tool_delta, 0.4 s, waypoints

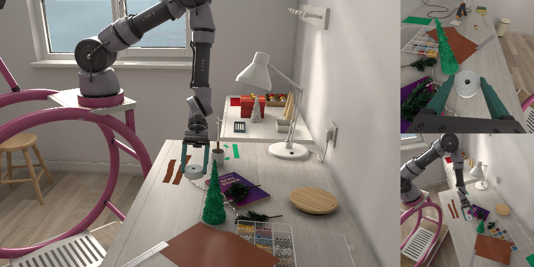R -25 532 1052, -9 66 -74, -99 0 11, 61. Camera 646, 0 36 93, 100 1 0

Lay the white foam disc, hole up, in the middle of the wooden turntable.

R523396478520500483498
